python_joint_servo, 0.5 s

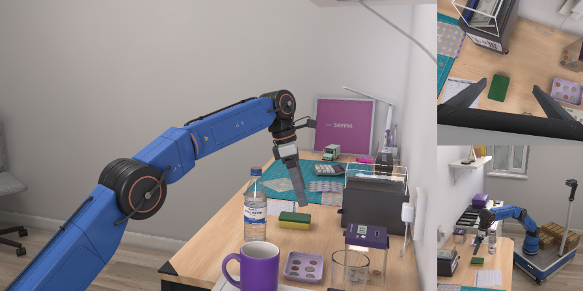R joints -16 43 34 -13 90 48, 1204 129 119, 26 -16 -95, -56 -83 -1, 128. Camera 475 -866 536, 41 89 -22, 91 -42 0
arm.servo_j([-0.275, 0.758, 0.600, -0.227, 1.566, 0.843])
arm.gripper.move(0.128)

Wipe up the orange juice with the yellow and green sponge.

arm.servo_j([-0.281, 0.772, 0.587, -0.230, 1.571, 0.863])
